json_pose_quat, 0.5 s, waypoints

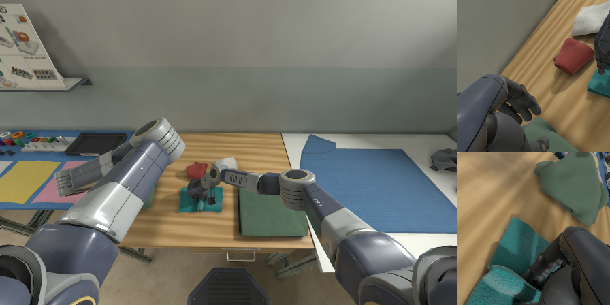R 464 156 139, 0 3 -100, 2 100 3, 22, tips 15 9 124, 20 43 123, 4 48 125, -12 47 121, -28 90 109. L 460 368 295, 8 -3 -100, -90 42 -9, 30, tips 14 -25 124, 21 -69 125, 4 -69 125, -13 -70 122, -28 -72 109. Base. Head 0 49. Camera 111 1 887, 66 0 -75, 0 -100 0
{"right": {"position": [0.464, 0.156, 0.139], "rotation": [0.001, 0.009, 1.000, 0.017], "gripper": 0.022, "thumb": [0.015, 0.009, 0.124], "index": [0.020, 0.043, 0.123], "middle": [0.004, 0.048, 0.125], "ring": [-0.012, 0.047, 0.121], "little": [-0.028, 0.090, 0.109]}, "left": {"position": [0.460, 0.368, 0.295], "rotation": [0.026, -0.538, 0.842, -0.035], "gripper": 0.030, "thumb": [0.014, -0.025, 0.124], "index": [0.021, -0.069, 0.125], "middle": [0.004, -0.069, 0.125], "ring": [-0.013, -0.070, 0.122], "little": [-0.028, -0.072, 0.109]}, "base": [0.000, 0.000, 0.000], "head": [0.002, 0.852]}

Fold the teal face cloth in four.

{"right": {"position": [0.463, 0.155, 0.135], "rotation": [0.000, 0.009, 1.000, 0.018], "gripper": 0.000, "thumb": [0.019, 0.055, 0.112], "index": [0.018, 0.029, 0.115], "middle": [0.005, 0.038, 0.120], "ring": [-0.012, 0.047, 0.122], "little": [-0.028, 0.087, 0.110]}, "left": {"position": [0.461, 0.367, 0.295], "thumb": [0.015, -0.024, 0.124]}, "head": [0.001, 0.852]}
